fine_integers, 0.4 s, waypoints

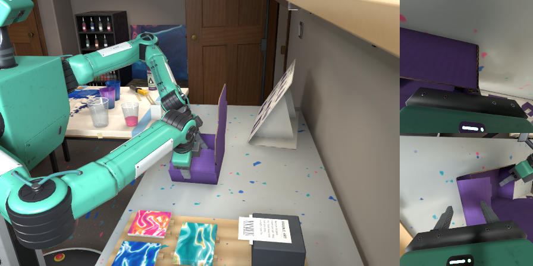R 592 -12 95, 2 55 -84, 3 83 55, 67. L 609 256 25, 56 -1 -83, 1 100 -1, 10. Base. Camera 748 -880 598, -12 90 -41, 99 13 -2
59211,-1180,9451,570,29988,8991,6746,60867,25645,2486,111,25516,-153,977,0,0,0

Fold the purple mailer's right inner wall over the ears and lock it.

59631,4314,7945,578,30412,7509,5961,61100,25639,960,-58,25422,-4,701,-17,-4,-1
